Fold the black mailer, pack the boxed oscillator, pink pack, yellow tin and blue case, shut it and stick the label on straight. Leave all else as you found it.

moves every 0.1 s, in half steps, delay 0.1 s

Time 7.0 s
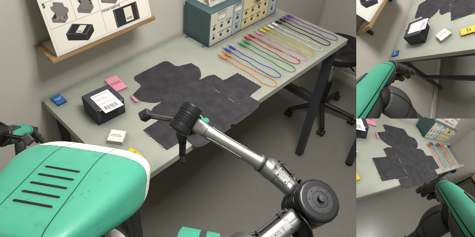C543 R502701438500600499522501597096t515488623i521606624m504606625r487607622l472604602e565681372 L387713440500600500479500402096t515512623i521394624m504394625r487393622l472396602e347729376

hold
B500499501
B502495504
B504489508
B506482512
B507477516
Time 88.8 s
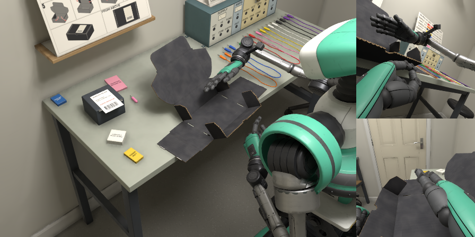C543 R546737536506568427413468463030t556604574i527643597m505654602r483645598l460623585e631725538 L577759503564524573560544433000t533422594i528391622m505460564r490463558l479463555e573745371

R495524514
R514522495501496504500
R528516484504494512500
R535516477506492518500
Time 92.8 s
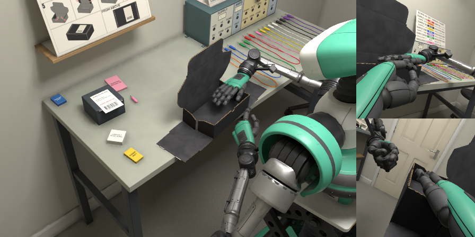C543 R550753535483585450437451439029t555604574i527643597m505654602r483645598l460623585e641732534 L563744501558545568549548427000t533422594i529390621m505460564r490463558l479463555e524732371

L423456469494528529500
Rt502499500 L416458469494524529500
L405464475494514529500
L397474481497502527500
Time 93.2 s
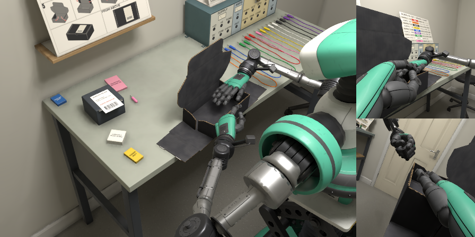C543 R550753535483585450437451439029t555604574i527643597m505654602r483645598l460623585e641732534 L547736494557560556525552419000t533422594i529390621m505460564r490463558l479463555e507707368

L393482489500492524500e514472468
L392492494502486523500e519494471
L389496497504482522500e516498478
L387494498504480522500e513498483
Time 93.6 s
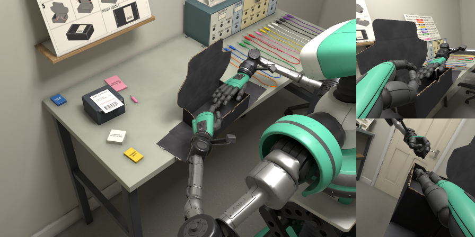C543 R550753535483585450437452439030t556604574i527643597m505654602r483645598l460623585e641732534 L525732491542569559521556420000t533422594i529390621m505460564r490463558l479463555e508699362

L389494497505478524500e511500487
L399494504504482519500
L417496515501490512500
L437496526501496504500
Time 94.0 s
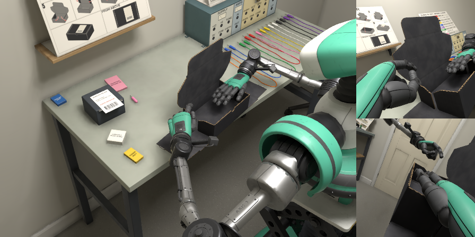C543 R550753535483585450437452439030t556604574i527643597m505654602r483645598l460623585e641732534 L503731490525571566523562424000t533422594i529390621m505460564r490463558l479463555e510699359

Rt500500501 L453498527
L466500525
L468498523
Rt501499500 L474498519i499500500
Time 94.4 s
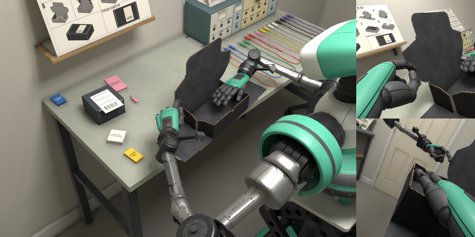C543 R550753535483585450437452439030t556604575i527643597m505654602r483645598l460623585e641732534 L495730495524572566522562425000t533422594i530391621m505460564r490463558l479463555e508703364

hold
Rt501500500 L505502494
L530504473i498499500
L548510460500498497500
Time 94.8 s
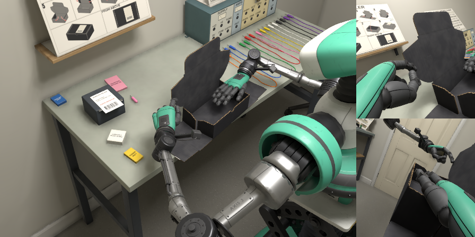C543 R550753535483585450437452439030t556604575i527643597m505654602r483645598l460623585e641732534 L493730495523571566523562425000t533422594i529391621m505460564r490463558l479463555e507704366

L551520458503498490500i500499500
L547528459507496485500
L546538454511494477500
L548548448513492471500
